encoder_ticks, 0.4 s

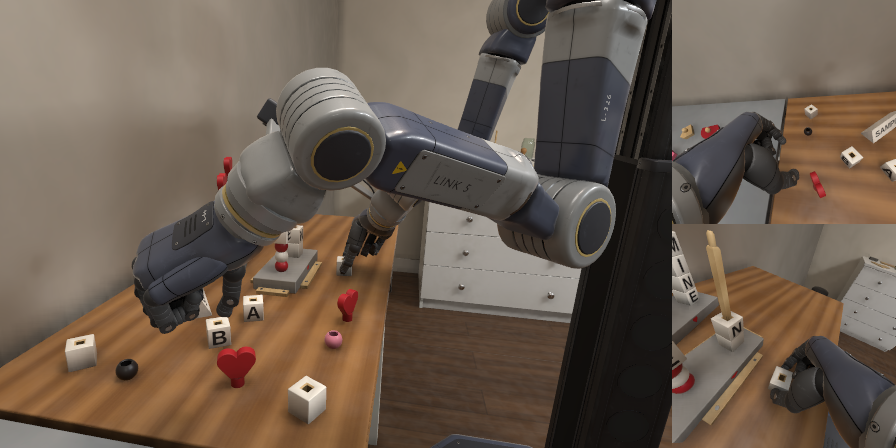R joints -13 17 -56 75 -24 -107 153, 382 -28 23, 39 6 -92, 14 -99 0, 16, tips 15 25 125, 15 67 126, 7 43 74, -10 40 66, -21 39 60. L joints 50 11 -10 94 31 -73 -7, 469 384 122, 17 -37 -91, -91 -42 0, 27, tips 15 -17 124, 15 -76 125, 6 -43 74, -10 -40 66, -21 -39 59. Torso joints 665. Base. Camera 262 718 321, 18 -94 -28, -98 -19 2
1897,2237,1409,2906,1780,835,3785,16,15,25,125,15,67,126,7,43,74,-10,40,66,-21,39,60,2616,2179,1934,3119,2403,1215,1971,27,15,-17,124,15,-76,125,6,-43,74,-10,-40,66,-21,-39,59,665,0,0,2048

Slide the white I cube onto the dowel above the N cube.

1897,2238,1409,2907,1780,834,3784,0,16,40,121,17,51,121,7,43,71,-10,40,63,-21,39,57,2616,2179,1934,3119,2403,1215,1971,27,15,-17,124,15,-76,125,6,-43,74,-10,-40,66,-21,-39,59,665,0,0,2048
